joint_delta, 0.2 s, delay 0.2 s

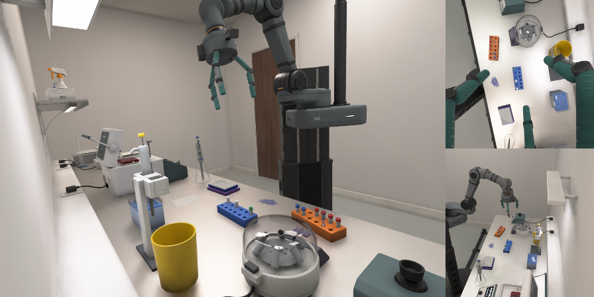R joints 55 5 13 97 -4 83 18, 404 -369 390, 29 14 -95, 92 -33 23, 124. Torso joints 865. Base. Camera 1089 -376 364, -98 -4 -17, -3 100 -8

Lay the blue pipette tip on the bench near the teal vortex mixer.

R515473507556563440345449 B500500500
